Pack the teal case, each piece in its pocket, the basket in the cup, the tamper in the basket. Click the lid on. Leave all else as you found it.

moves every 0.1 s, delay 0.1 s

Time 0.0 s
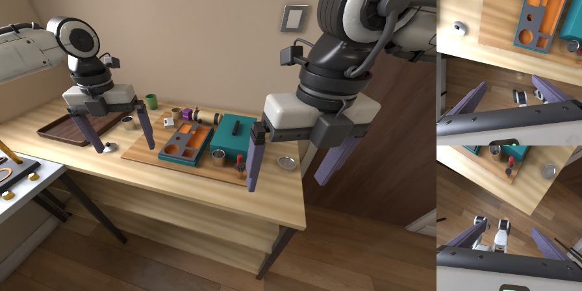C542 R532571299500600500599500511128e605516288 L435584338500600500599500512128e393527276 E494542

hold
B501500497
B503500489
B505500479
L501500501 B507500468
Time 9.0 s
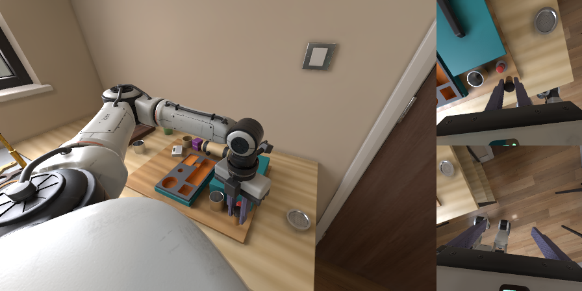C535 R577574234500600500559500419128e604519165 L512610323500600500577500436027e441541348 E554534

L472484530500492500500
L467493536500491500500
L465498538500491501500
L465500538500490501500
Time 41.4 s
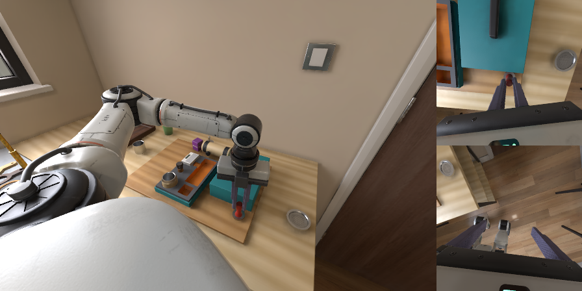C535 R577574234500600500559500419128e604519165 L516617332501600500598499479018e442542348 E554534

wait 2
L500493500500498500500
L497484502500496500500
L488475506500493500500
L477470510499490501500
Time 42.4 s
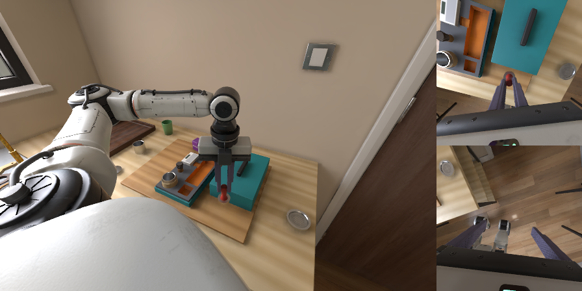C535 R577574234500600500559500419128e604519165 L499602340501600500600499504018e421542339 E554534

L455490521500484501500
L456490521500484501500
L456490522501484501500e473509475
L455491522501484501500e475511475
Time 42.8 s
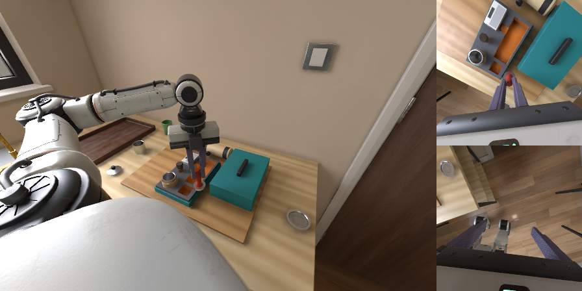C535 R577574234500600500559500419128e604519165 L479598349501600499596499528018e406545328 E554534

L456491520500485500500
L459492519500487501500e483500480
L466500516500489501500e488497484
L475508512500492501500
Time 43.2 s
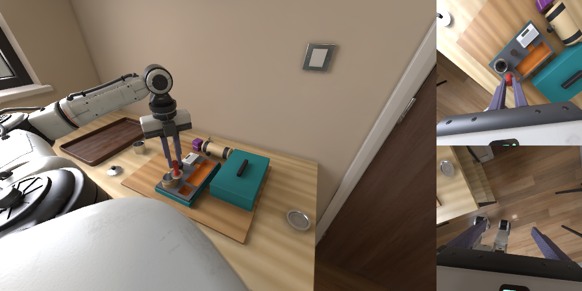C535 R577574234500600500559500419128e604519165 L460595358501600500587500549018e398547318 E554534

L487511507501495500500
L495511503501497500500
L500506500
hold
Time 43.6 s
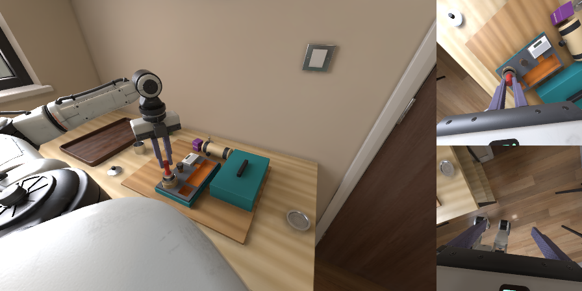C535 R577575234500600500559500419128e604519165 L454600360501600500584499555018e396548315 E554534

L500500500
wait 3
L500501500
L500503500500500501500
L500504500
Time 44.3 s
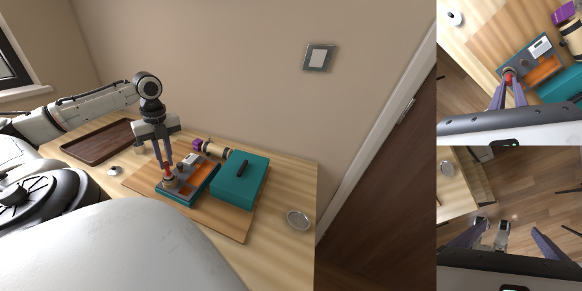C535 R577575234500600500559500419128e604519165 L454600360500600500584500555018e396548316 E554534

L500505500
L500505500
L500505500
L500505500
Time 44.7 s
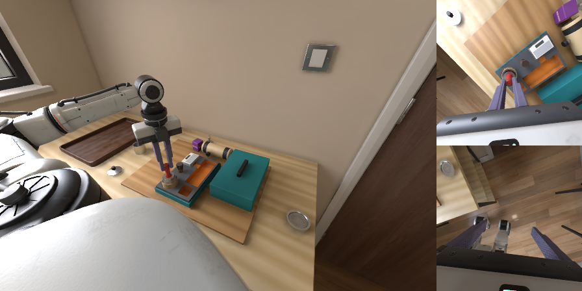C535 R577575234500600500559500419128e604519165 L454603360500600500584500555018e396547315 E554534

L500504500
L500504500
L500505500
L500505500
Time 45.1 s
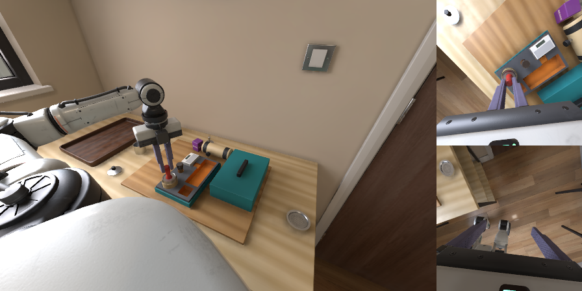C535 R577575234500600500559500419128e604519165 L454605360500600500584500555018e395547315 E554534

L500505500
L500505500
L500504500
L500504500
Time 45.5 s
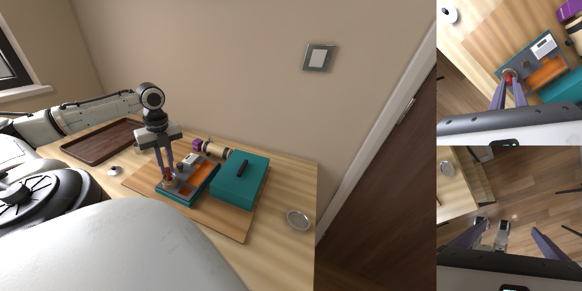C535 R577575234500600500559500419128e604519165 L454607360500600500584500555018e395547315 E554534

L500505500
L500505500
L500505500
L500505499
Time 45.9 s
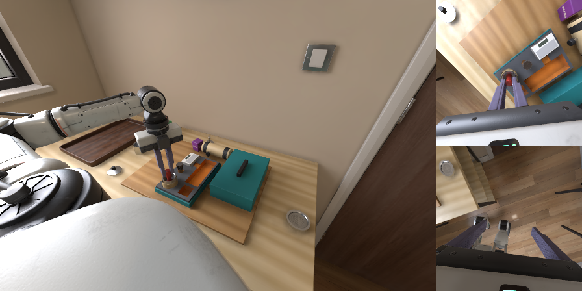C535 R577575234500600500559500419128e604519165 L454610360500600500584500555018e395547315 E554534

L500505500
L500504500
L500504500
L501505500
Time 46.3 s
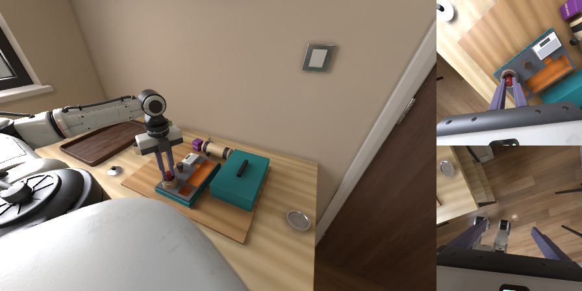C535 R577575234500600500559500419128e604519165 L454612360500600500584500555018e395547314 E554534

L501505500
L500503500
hold
hold
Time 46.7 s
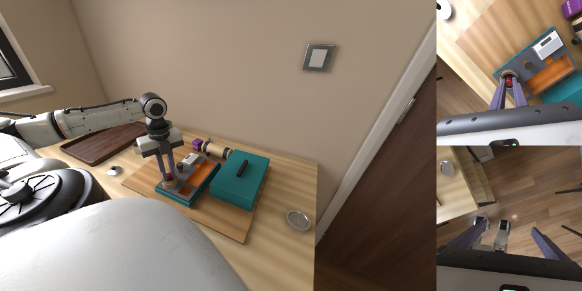C535 R577575234500600500559500419128e604519165 L454614360500600500584500555018e395547315 E554534

L500501500500500500516
hold
hold
hold
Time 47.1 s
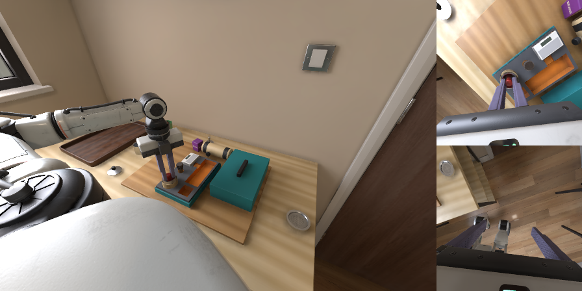C535 R577575234500600500559500419128e604519165 L454614360500600500584500555029e395547315 E554534

L500499500
L500493501500499500500
L502486503500498500508e502504503
L510482511500496500500
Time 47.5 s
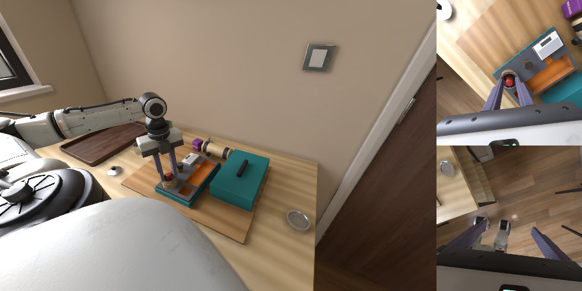C535 R577575234500600500559500419128e604519165 L454612361500600500583500556042e395547315 E554534

L518482520500494500507
L525490528500492500500
L530499534500490500507
L532503537500490500500
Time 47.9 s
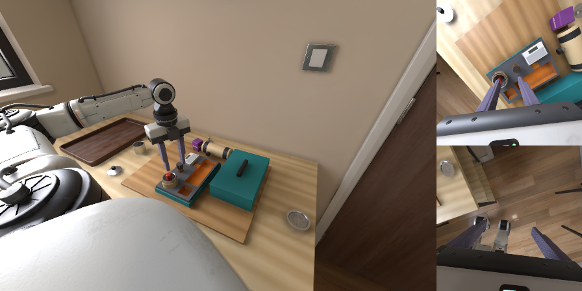C535 R577575234500600500559500419128e604519165 L463606371500600500577500564056e406545328 E554534

L532503537501490500506
L532503537501489500500
L532503537501489500507
L532503537501490500500
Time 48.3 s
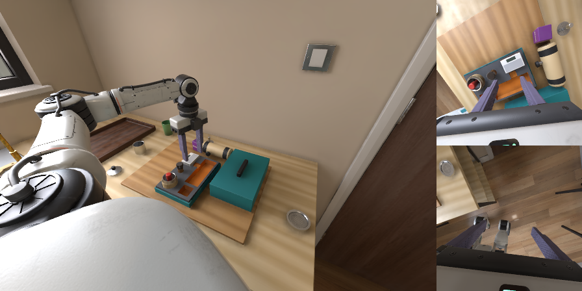C535 R577575234500600500559500419128e604519165 L478607387500600499565501576069e423543341 E554534

L531503537501490500507
L531503537501490499500
L531503536501491499504
L526504532501493500500
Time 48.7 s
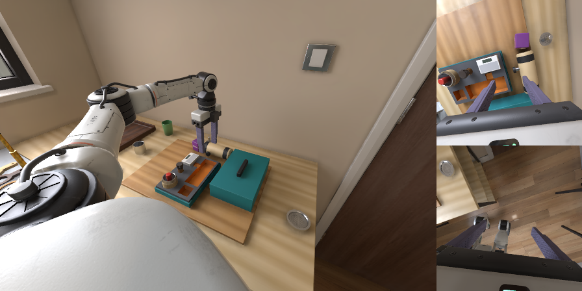C535 R577575234500600500559500419128e604519165 L492608403500600499553501585080e445542349 E554534

L520505525502495500500
L512507516502496500500
L505509508
Re500501500 L501506503e503498500
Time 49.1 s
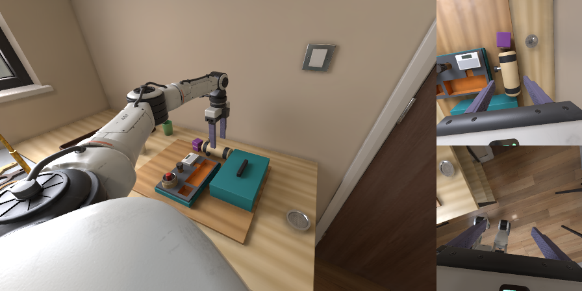C535 R577575234500600500559500419128e604519165 L499611412500600499546501589080e458543350 E554534

L500501501501500500503
hold
hold
hold
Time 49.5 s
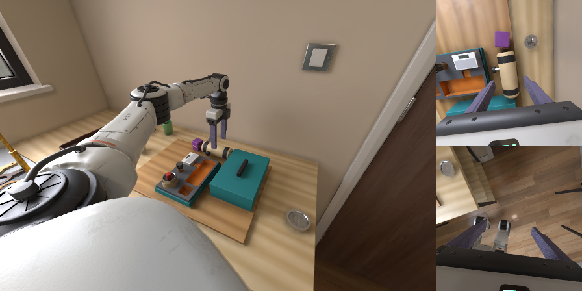C535 R577574234500600500559500419128e604519165 L499611413500600500546500589083e458542350 E554534

hold
hold
L498507501
L497514501499500500490
L498519501
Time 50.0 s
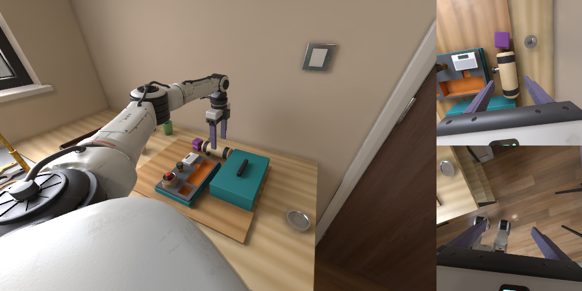C535 R577574234500600500559500419128e604519165 L499614413500600500546500589083e458543350 E554534

L499522500500500500487
L500519500
L500512500
L500506500
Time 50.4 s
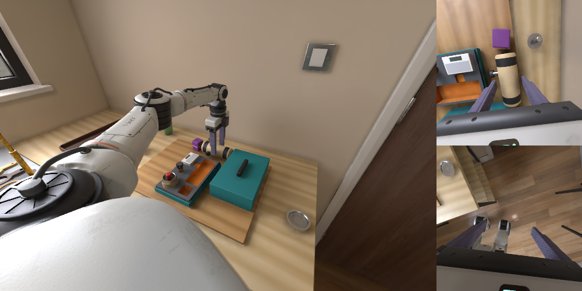C535 R577574234500600500559500419128e604519165 L499622413500600500546500589070e459547350 E554534

hold
hold
L500500500500500500477
hold
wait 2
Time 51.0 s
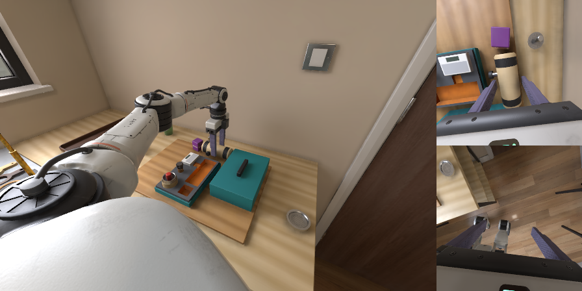C535 R577574234500600500559500419128e604519165 L499623413500600500546500589070e459547350 E554534

hold
hold
hold
hold
L500492500500500500490
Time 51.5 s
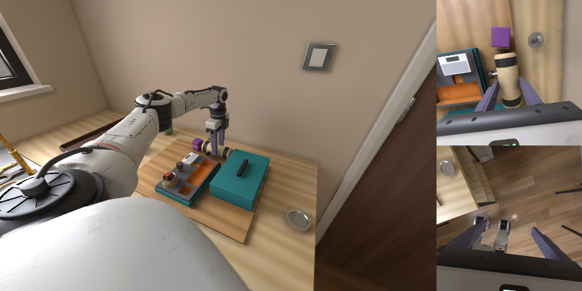C535 R577574234500600500559500419128e604519165 L499623413500600500546500589055e459547350 E554534

L500484500500502500500
L499472497500510499500
L497465492500520500500
L493469484500526500500
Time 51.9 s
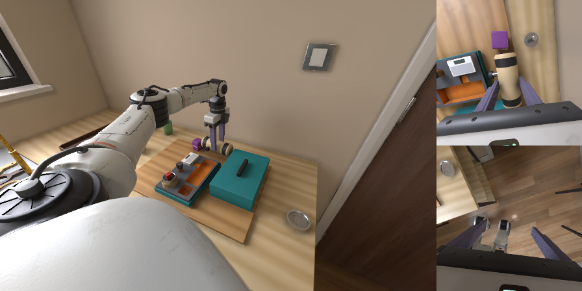C535 R577574234500600500559500419128e604519165 L498612412500600500560500580055e454543350 E554534

L490479477500528500500
L488489473500529500500
L488495471499530500500
L488498471499530500500
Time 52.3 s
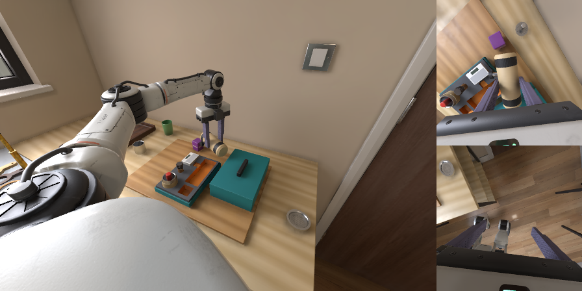C535 R577574234500600500559500419128e604519165 L493606400500600501589500546055e439542347 E554534

L487499471499529500500
L487499472499529500500
L488499472499529500500
L487499470499529500500
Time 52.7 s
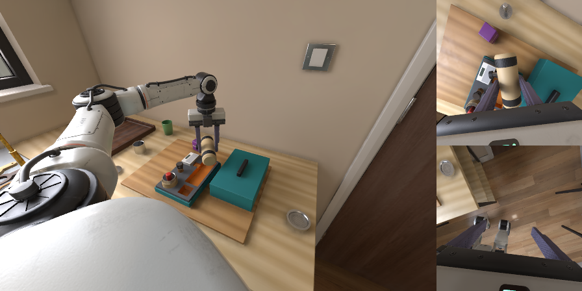C535 R577574234500600500559500419128e604519165 L487606388500600500600500502055e427543343 E554534

L487501470499529501500
L489507474499526501500
L492513480499522500500
L495514489499515500500
